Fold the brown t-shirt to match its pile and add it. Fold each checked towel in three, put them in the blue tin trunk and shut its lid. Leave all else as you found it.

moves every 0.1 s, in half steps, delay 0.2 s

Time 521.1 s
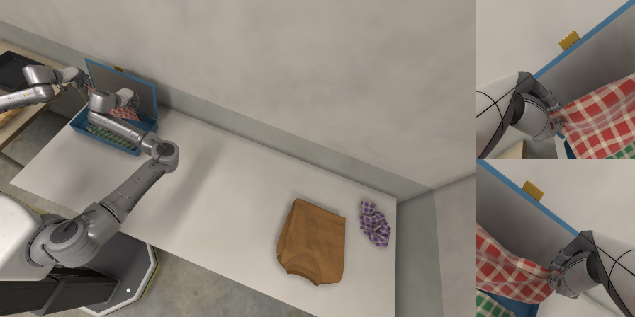C561 R399732442506598516536482592000t518547632i525561635m506560634r489557631e457699355 L341732466508598519464521409000t518454632i525438636m507438635r489444631e252712392

R499526512504498500500t501516493 L501524515520498492500t501484493
R501526511504498500500t501516493 L503524514519500493500t501484493
R503524510504500500500t501516493 L505522513519500493500t501484493
R504526507504500498500t501516493 L505522509517500494500t501484493
R503526505504500498500t501516493 L502524508515500494500t501484493
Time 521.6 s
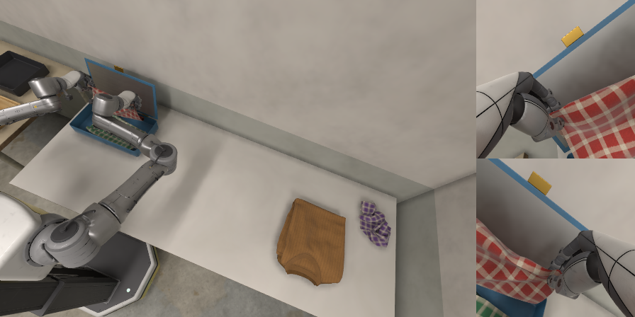C561 R399739446507598519535479591000t518547632i525561635m506560634r489557631e455703355 L341739472514592537467539414000t518454632i525438636m507438635r489444631e252722386

R505526504504500500500t501516493 L504522507513500495500t501484493
R504526503506500499500t501516493e496514497 L505522506512500496500t501484493
R504528503t501516493e495512498 L506522503512500496500t501484493
R504528503504500498500t501516493e494518497 L505522504512500496500t501484493
R501528502504500500500t501516493e494518497 L502522504509500495500t501484493
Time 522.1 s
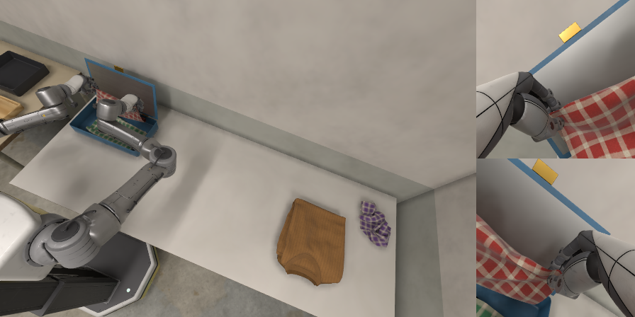C561 R400747449509597523535475590000t518547632i525561635m506560634r489557631e454707354 L342745475518586547469551420000t518454632i525438636m507438635r489444631e254733381

R502526499504500500500t501516493 L501520502507500496500t501484493
R502522499504500498500t501516493 L502518499505500497500t501484494
R503520496t501516493 L503518496t501484494
R502520495t501516493 L501516493t501484493
R499518489t501516493 L497516490t501484493i497515494e498504496
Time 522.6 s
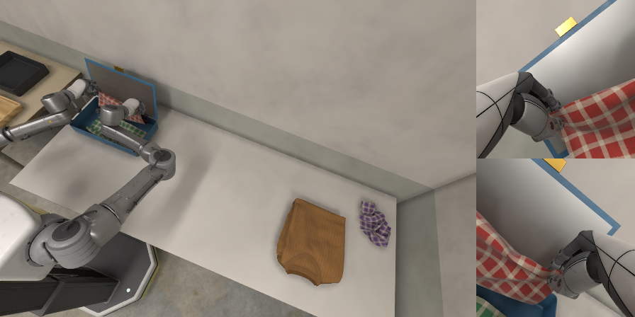C561 R400754450510596526535472590000t518547632i525561635m506560634r489557631e453711353 L343751476521582553470557423000t518454632i525438636m507438635r489444631e256740376

R495516487t501516493 L494514485498500501500t501484493e495500498
R493514481t501516493 L494514480495500503500t501484493
R493514479t501516493 L493514477493500504500t501484493
R494514476t501516493 L492512472493500504500t501484493
R493512474t501516493 L492512471491500505500t501484493
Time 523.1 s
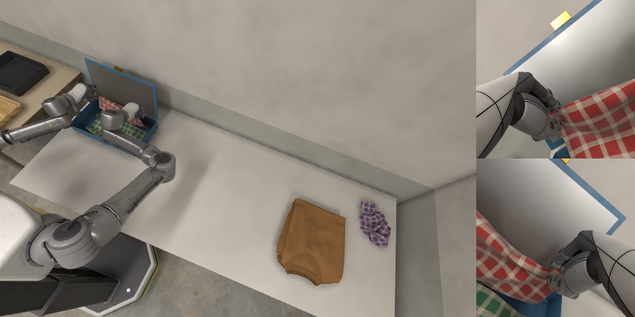C561 R399759447510596526534472590000t518547632i525561635m506560634r489557631e453715352 L341756473520584551470555422000t518454632i525437636m507438635r489444631e255742374

R494506480t501516493 L493508479493500504500t501484493
Rt501516493 Lt501484493
Rt501516493 Lt501484493
Rt501516493 Lt501484493
Rt501516493 Lt501484493
